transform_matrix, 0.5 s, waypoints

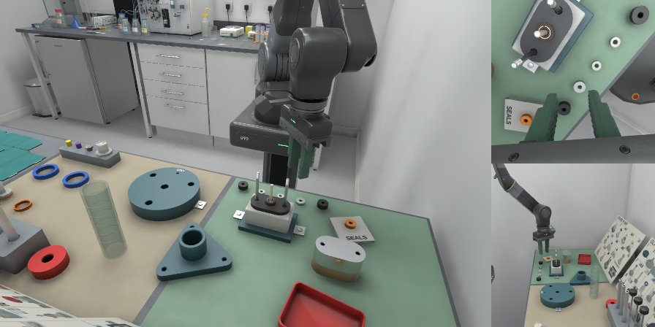R 446 145 962, 0 0 -100, -76 -65 0, 33. Base. Camera 940 200 1279, -80 -27 -54, -34 94 2
matrix: 0.649 -0.761 0.001 0.446 -0.761 -0.649 0.001 0.145 0.000 -0.002 -1.000 0.962; gripper: 0.033
base: 0.000 0.000 0.000

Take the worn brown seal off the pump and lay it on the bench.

matrix: 0.649 -0.761 -0.003 0.509 -0.761 -0.649 -0.007 0.109 0.004 0.007 -1.000 0.999
